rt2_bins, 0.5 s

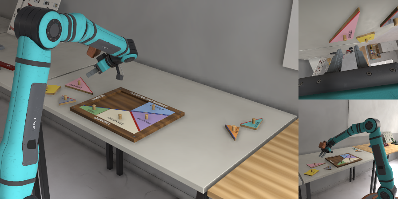R 578 497 86, -46 66 -60, -82 -57 0, 30. Base. Camera -124 -1105 776, 48 76 -43, 85 -53 1

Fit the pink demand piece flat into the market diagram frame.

0 117 160 115 128 129 150 184 128 128 128
